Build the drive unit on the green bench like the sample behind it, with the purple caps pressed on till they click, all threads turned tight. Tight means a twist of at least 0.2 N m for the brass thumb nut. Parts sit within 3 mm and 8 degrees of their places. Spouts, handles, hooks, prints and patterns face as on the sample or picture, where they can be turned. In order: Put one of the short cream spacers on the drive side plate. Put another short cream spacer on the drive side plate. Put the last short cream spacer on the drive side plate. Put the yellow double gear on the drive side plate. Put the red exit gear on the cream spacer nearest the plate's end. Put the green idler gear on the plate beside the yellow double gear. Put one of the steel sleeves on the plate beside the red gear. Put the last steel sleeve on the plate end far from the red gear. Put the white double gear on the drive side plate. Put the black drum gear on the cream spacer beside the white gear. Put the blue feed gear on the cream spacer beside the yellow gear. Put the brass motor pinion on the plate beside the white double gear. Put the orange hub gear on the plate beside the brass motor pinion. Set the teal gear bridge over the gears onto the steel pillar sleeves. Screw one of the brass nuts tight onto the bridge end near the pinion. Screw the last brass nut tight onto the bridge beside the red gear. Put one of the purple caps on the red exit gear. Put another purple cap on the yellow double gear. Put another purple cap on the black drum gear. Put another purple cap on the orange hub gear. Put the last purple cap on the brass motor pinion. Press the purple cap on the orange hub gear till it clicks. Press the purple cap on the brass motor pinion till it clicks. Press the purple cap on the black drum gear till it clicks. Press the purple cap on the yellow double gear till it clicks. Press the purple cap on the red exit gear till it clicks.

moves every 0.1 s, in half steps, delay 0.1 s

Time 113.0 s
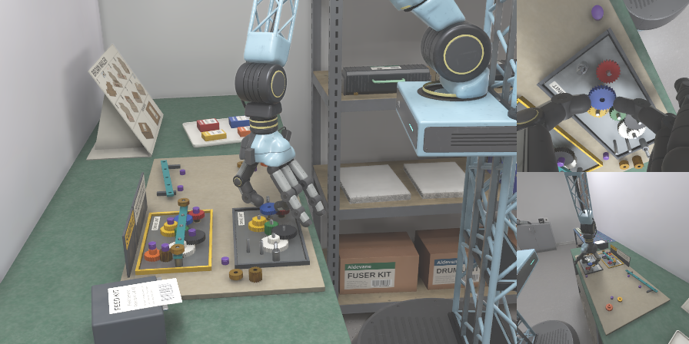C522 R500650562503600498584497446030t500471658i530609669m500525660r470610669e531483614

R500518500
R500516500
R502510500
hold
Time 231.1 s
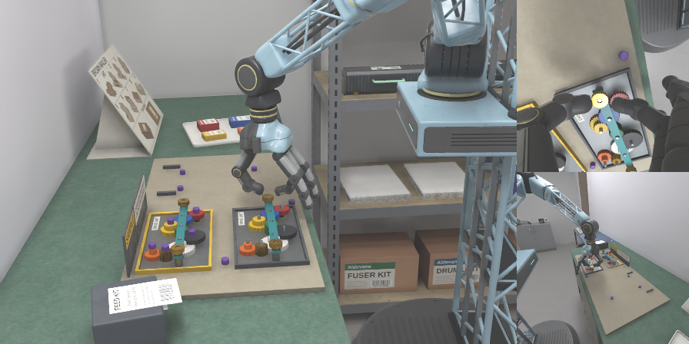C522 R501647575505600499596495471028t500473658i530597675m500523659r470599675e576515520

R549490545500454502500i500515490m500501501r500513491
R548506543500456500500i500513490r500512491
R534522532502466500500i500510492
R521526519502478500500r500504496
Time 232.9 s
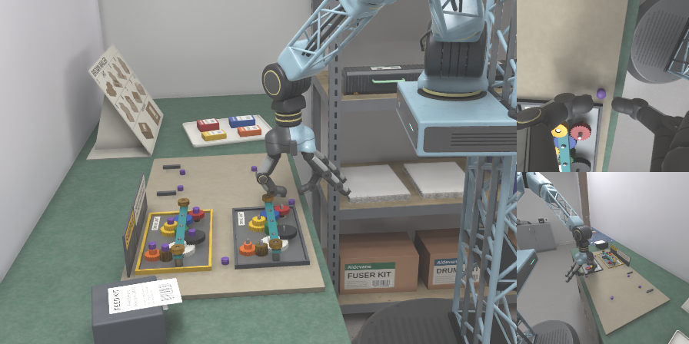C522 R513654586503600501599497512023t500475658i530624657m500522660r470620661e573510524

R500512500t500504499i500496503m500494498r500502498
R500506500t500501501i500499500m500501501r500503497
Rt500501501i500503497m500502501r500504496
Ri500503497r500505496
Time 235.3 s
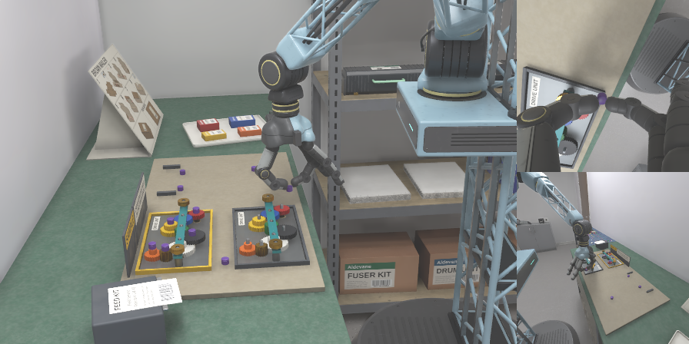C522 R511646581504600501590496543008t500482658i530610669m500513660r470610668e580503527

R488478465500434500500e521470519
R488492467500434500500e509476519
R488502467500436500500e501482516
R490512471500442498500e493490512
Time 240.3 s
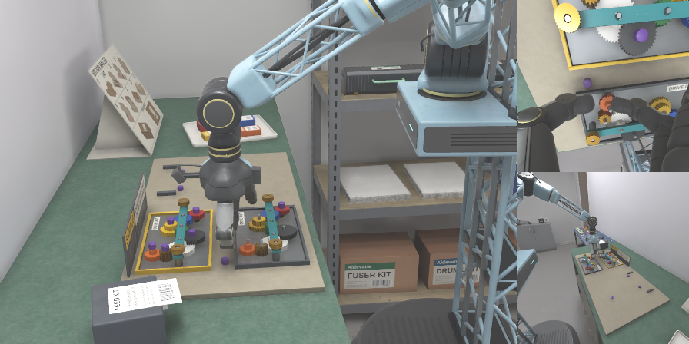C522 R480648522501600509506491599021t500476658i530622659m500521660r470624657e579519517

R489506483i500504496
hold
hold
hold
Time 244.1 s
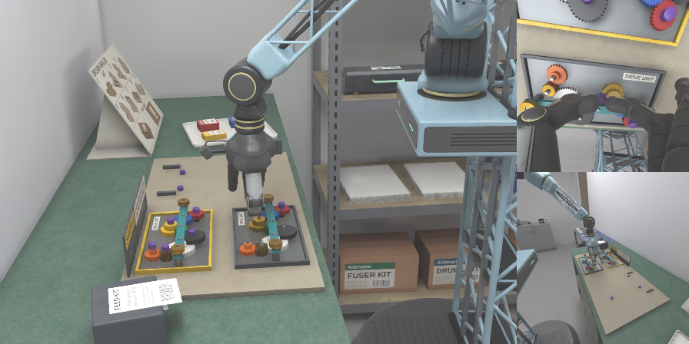C522 R492644551499600503483497598008t500482659i530609669m500513660r470609668e578500530

R510504527500494500500
R505502510
hold
hold
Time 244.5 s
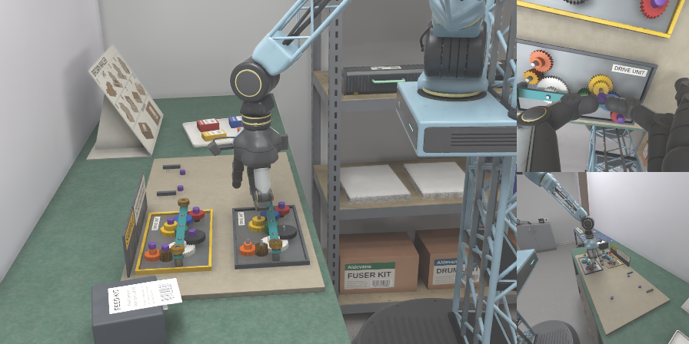C522 R494645556499600503479497598008t500482659i530609669m500513660r470609669e576496534

hold
R500506500
R500514500
R500516500
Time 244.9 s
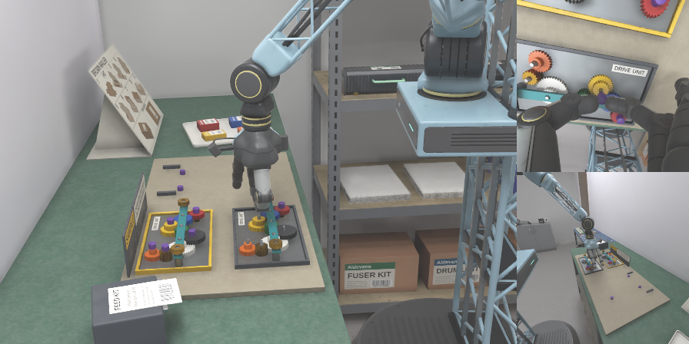C522 R494646556499600503479497598008t500482659i530609669m500513660r470609669e576497534

R500514500
R500510500
R500510500
R500508502
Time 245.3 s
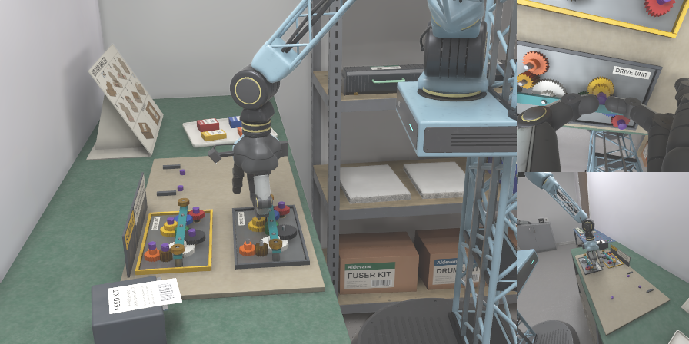C522 R494649556499600503479497598008t500482659i530609669m500513660r470609669e575498533

R502506502
R500506500
R500506500
hold
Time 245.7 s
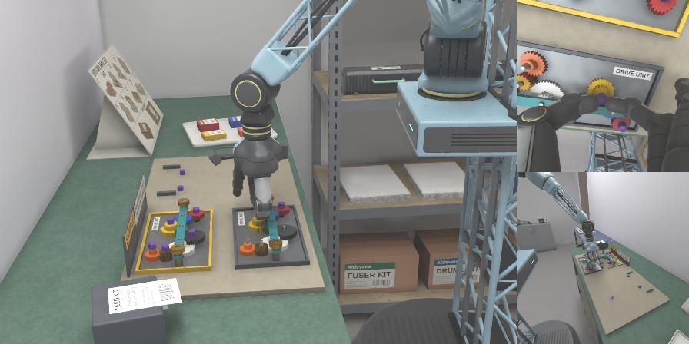C522 R494650556499600503479497598008t500482659i530609669m500513660r470609669e574499533

hold
hold
Rt500501499m500498499
R500498500t500500499m500499500
R500496500t500499500m500501500
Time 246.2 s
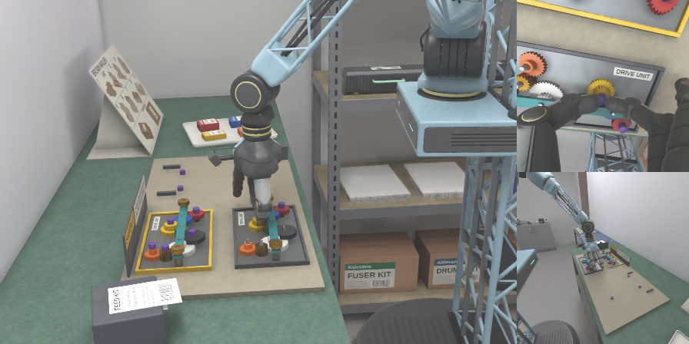C522 R494650556499600503479497598008t500482659i530609669m500513660r470609669e573499533

R500496500t500499500
R500494502t500498500m500502500
R500492502t500496500i500507495m500505500r500507495
R491486510500496500500t500495500i500511492m500507500r500511492
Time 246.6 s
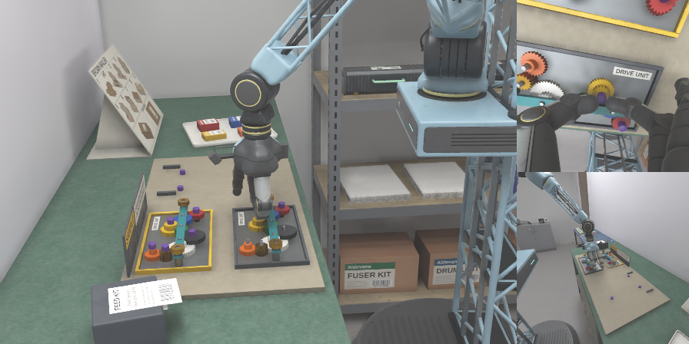C522 R494649556499600503479497598010t500481658i530609669m500515661r470609669e574499533

R481482521502490500500i500512491r500512491
R464484540500482498500i500509493r500509493e467496518
R447492557500474498500t500499499
R430498574500468500500i500503497r500503497
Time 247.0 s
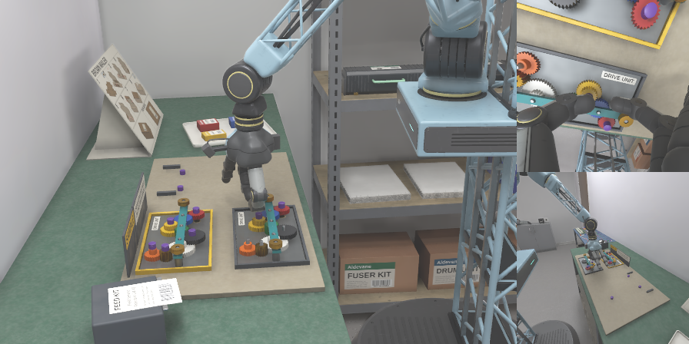C522 R489646562499600503470497595021t500477658i530623659m500521661r470622659e571497536

R423500586500462500500
R421498588500462500500e415502555
R421500590500462500500i500504497e417506555
R421500586500462500500e421510558
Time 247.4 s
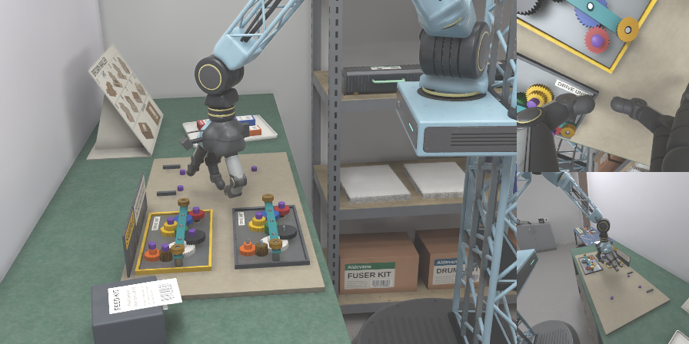C522 R472646579498600503445496583021t500477657i530621660m500521661r470624657e554497546

R419500587500460500500i500503497e422510562
R419500587500460500500e424514566
R421502588500462502500e428516566
R427508580498466502500e434520560
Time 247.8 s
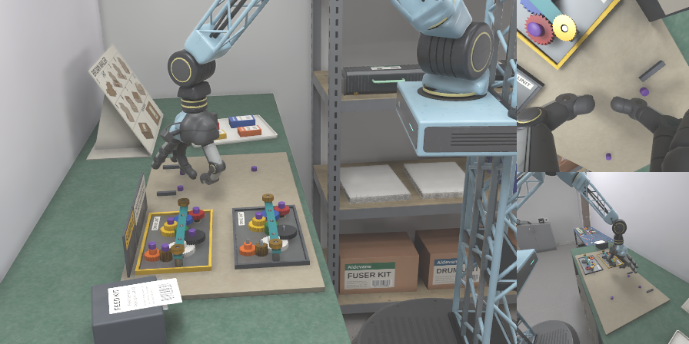C522 R455646598498600503423497564021t500477657i530625657m500521661r470624657e537500559

R438512567500472502500e443522555
R457514546500480500500e460518540
R474512529500488500500e473514524
R487506513500494502500e487506511
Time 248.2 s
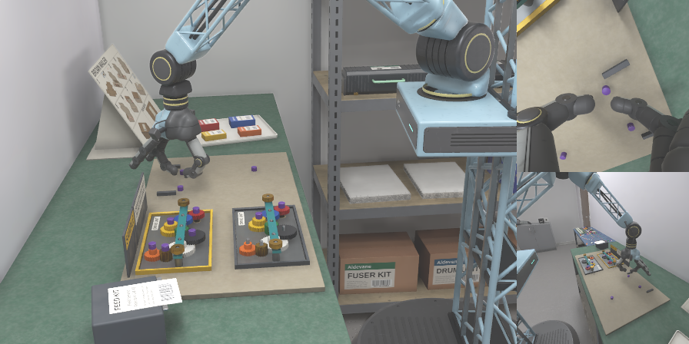C522 R444649610498600502412497548021t500477657i530625657m500521661r470624657e524505570

hold
hold
hold
R502508500
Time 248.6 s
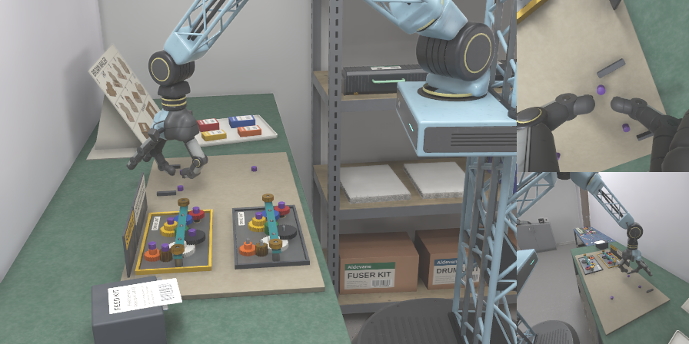C522 R442649611497600502412497547021t500477657i530625657m500521661r470624657e523505571

R502514500
R502522500
R500526500
R500526500
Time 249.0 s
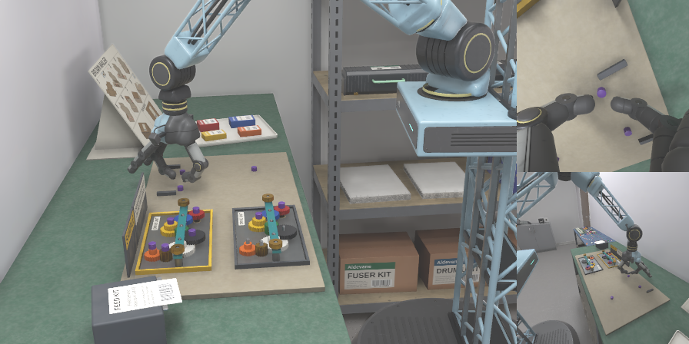C522 R443653611497600502412497547021t500477657i530625657m500521661r470624657e522507571

R500520500
R500512500
R500506500
hold
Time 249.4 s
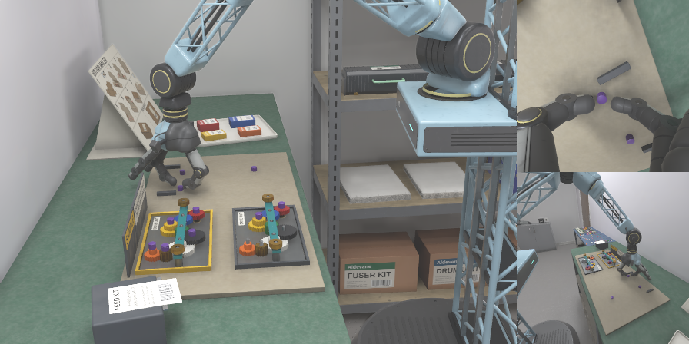C522 R442657611497600502412496547021t500477657i530625657m500521661r470624657e520509572

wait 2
Rt500503500m500496499
Rt500505500m500494499
hold
Rt500504500m500495500
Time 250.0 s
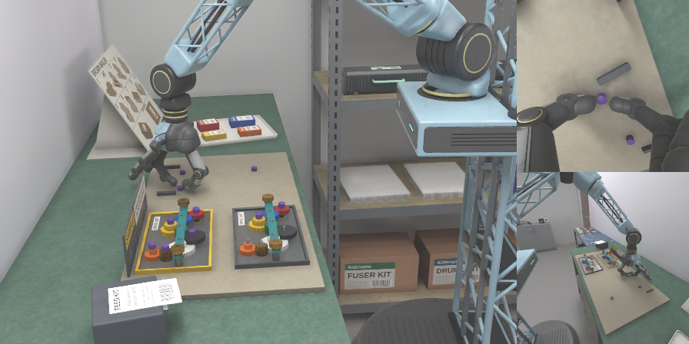C522 R442657611497600502412496547016t500479657i530625657m500518660r470624657e520509572

Rt500503500m500495500
Rt500503500
Rt500504500m500495500
Rt500500499i500498502m500498498r500499501
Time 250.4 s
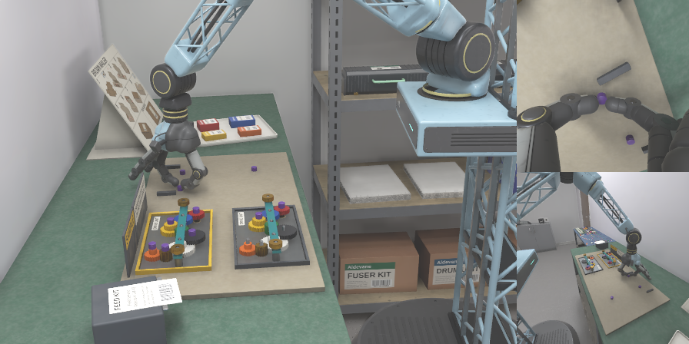C522 R442657611497600502412496547008t500482658i530625657m500513660r470624657e520509572

Rt500500499i500493506m500497498r500496504
Rm500497497r500494505
R500498500t500503499i500492506m500496499r500493506
R500492500i500493506m500496499r500492506
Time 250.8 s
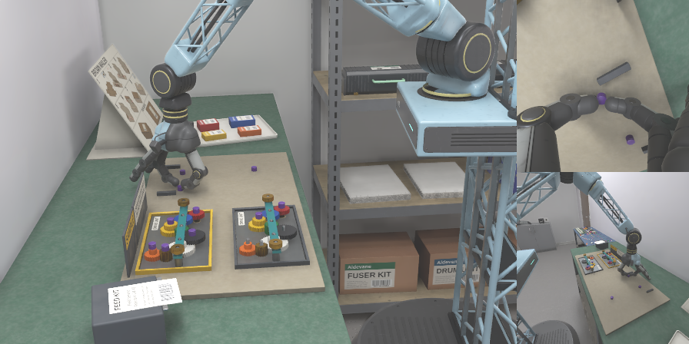C522 R442657611497600502412496547008t500482658i530620661m500513660r470621660e520509572

R508480496500496500500i500493505r500492506
R519470491500488500500r500493505
R539464478500476500500i500499500r500495503
R564462464500462500500i500498501r500497502e556440497
